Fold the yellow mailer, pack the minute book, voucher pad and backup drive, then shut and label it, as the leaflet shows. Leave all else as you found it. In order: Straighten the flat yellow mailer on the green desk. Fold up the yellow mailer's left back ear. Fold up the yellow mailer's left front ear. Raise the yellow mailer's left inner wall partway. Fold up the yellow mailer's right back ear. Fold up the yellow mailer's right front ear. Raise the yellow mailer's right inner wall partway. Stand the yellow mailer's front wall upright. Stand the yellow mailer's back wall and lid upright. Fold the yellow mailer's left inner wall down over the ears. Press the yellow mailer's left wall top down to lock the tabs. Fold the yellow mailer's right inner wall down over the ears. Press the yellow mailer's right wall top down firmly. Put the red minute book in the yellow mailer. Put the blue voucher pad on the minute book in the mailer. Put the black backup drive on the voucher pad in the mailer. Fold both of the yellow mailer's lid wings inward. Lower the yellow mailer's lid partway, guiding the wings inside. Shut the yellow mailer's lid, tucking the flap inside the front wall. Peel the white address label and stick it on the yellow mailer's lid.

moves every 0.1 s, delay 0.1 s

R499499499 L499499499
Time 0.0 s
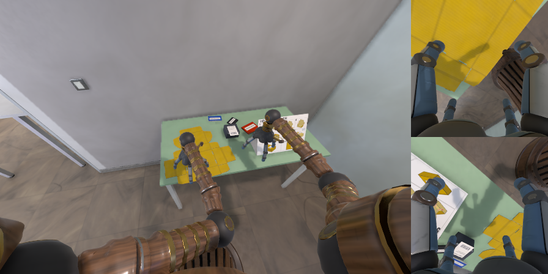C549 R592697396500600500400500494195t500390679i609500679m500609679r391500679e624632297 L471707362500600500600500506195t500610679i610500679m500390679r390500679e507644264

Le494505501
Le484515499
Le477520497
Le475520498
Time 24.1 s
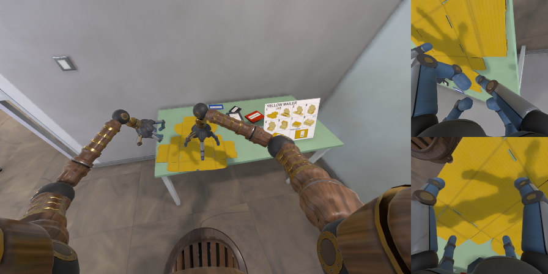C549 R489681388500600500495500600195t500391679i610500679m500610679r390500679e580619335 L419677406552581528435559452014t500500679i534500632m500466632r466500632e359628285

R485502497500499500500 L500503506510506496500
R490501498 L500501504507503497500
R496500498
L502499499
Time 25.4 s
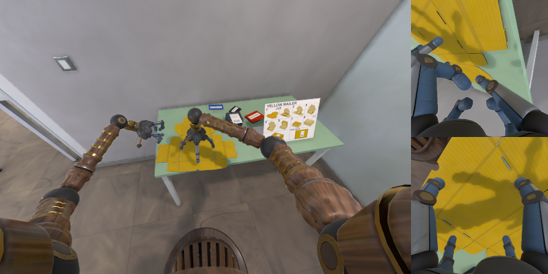C549 R483691389500600500494500600195t500391679i610500679m500610679r390500679e572621336 L419678409560573533436568465014t500500679i534500632m500466632r466500632e362633282

R501515500
R501511499
R501511499
R501509499
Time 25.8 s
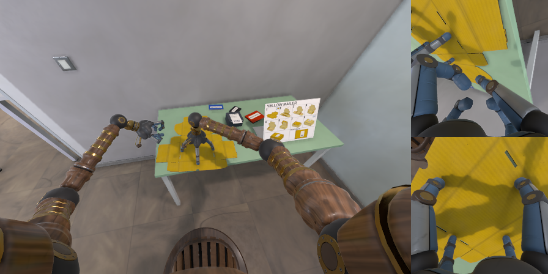C549 R483698390500600500494500600195t500390679i610500679m500610679r390500679e571624334 L419678409560573533436568465014t500500679i534500632m500466632r466500632e361633282

R501509499i499500500
R501509499
hold
Rt500501501i499500500
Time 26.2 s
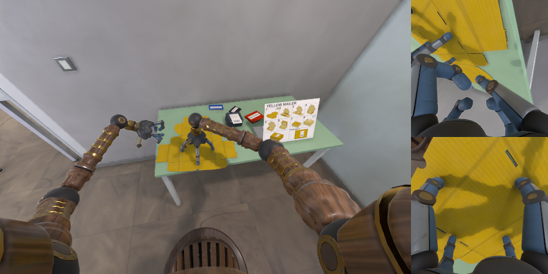C549 R482698391500600500494500600195t500390678i610500679m500610679r390499679e571625335 L419678410560573533436568465014t500500679i534500632m500466632r466500632e362633283

Rr501501500
L502501500
R501511498r501502501 L505513504
R501513498i498501501 L509526508
R501515498t500502501 L511532509e513506510
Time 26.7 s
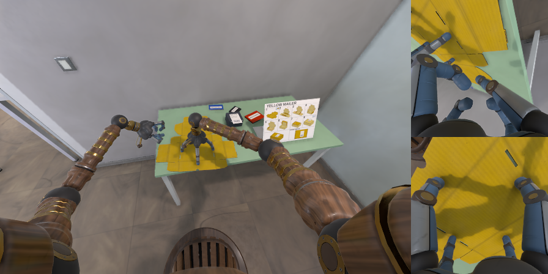C549 R482698391500600500494500600195t500389679i610500678m500609679r390499678e570625335 L420680411560573533436568465014t500500679i534500632m500466632r466500632e363634284

R502516498 L510531508e512505509
Rm501501500 L508527504e511506505
L508522501
Rt500503501 L507514501
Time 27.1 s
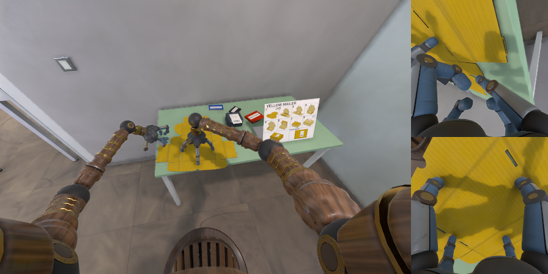C549 R482698391500600500494500600195t500389679i610500678m500609679r390499679e570625335 L424694414560573533436568465014t500500679i534500632m500466632r466500632e368637288

Rr501502500 L508508501
L508503500
Ri497501501r502503500 L507500500t500501500
R501516498 L507500500
